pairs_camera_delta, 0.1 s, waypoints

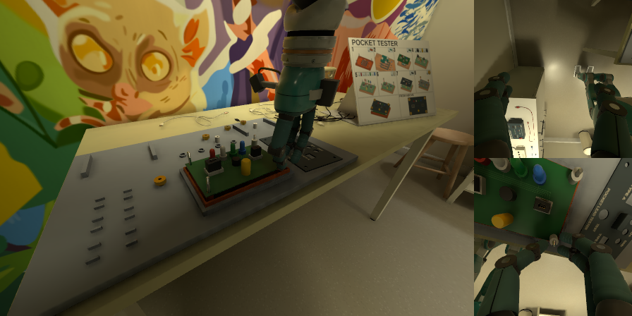R 88 0 301, 1 82 57, 62 -45 64, 15, tips 0 -16 145, 12 18 147, -12 14 146. L -557 -77 -217, 0 86 51, 86 -27 44, 126, tips 0 75 145, 12 -74 147, -12 -74 147. Base. Head -31 31. Camera 208, 0 -86 -51

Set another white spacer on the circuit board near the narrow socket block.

R: position x=+0 y=+1 z=+0 rotation rx=+0.0 ry=+0.0 rz=-0.1 grip=+6 thumb thumb_x=+0 thumb_y=-6 thumb_z=+1 index index_x=+0 index_y=-1 index_z=+0 middle middle_x=+0 middle_y=+1 middle_z=+0 | L: position x=+0 y=+0 z=+0 | base forward=+0 left=+0 turn_left=+0.0 | head pan=+0.1 tilt=+0.0
